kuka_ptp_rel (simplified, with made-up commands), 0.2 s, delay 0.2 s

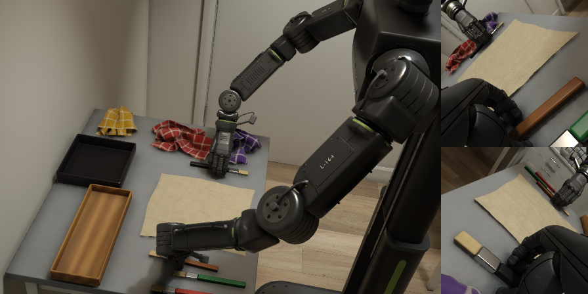R joints 38 39 -86 68 110 -36 -91, 395 -166 13, 0 0 -100, -1 100 0, 29, tips 13 19 104, 18 60 105, 3 60 105, -10 61 102, -23 63 92. L joints 33 31 -63 49 102 -55 -104, 443 207 12, 0 0 -100, 7 100 0, 30, tips 12 -18 105, 18 -60 105, 4 -61 105, -10 -61 102, -24 -63 92. Torso joints 913. Base. Camera 336 1093 1111, 5 -78 -63, -98 -15 11

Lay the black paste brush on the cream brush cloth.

R: GRIP(24.4)
R: SET_thumb({thumb_x -0.1, thumb_y 4.2, thumb_z -0.5})
R: SET_index({index_x 0.0, index_y -1.4, index_z 0.0})
R: SET_ring({ring_x 0.0, ring_y -1.9, ring_z 0.0})
R: SET_little({little_x 0.0, little_y -1.9, little_z 0.0})
L: GRIP(20.1)
L: SET_thumb({thumb_x 0.3, thumb_y -7.2, thumb_z -2.0})
L: SET_index({index_x 0.0, index_y 3.3, index_z -1.0})
L: SET_middle({middle_x 0.0, middle_y 0.8, middle_z -1.0})
L: SET_ring({ring_x 0.0, ring_y 2.0, ring_z 0.0})
L: SET_little({little_x 0.0, little_y 2.9, little_z 0.0})
